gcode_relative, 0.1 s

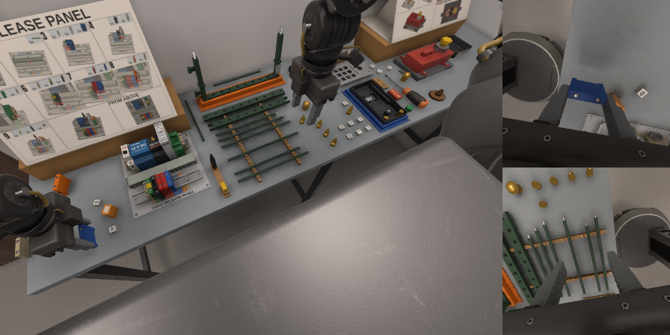R 401 -319 976, 0 0 -100, -100 -1 0, 59. L 377 272 871, 0 0 -100, 100 2 0, 49. Base. Camera 109 -28 1388, 43 -21 -88, -44 -90 0

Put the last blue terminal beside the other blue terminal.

T2 G91 G1 X6.5 Y-20.8 Z5.7 A0.0 B0.0 C0.0 S35.8
